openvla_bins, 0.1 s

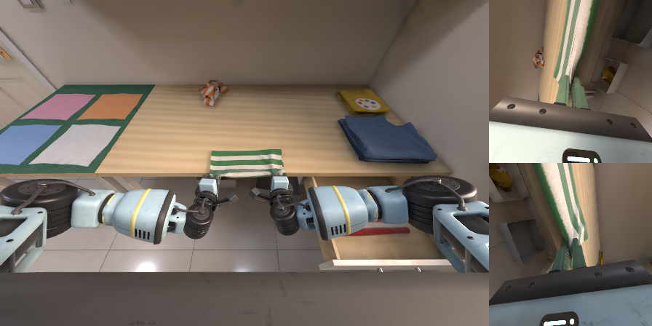R 111 41 621, 0 -53 85, 0 -85 -53, 9. L -102 48 614, 11 -51 85, 0 86 52, 7. Base. Head 0 52. Camera 1303, 0 -62 -78

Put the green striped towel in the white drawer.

128 127 126 126 128 128 16 128 127 126 125 128 128 15 128 128 128 128 128
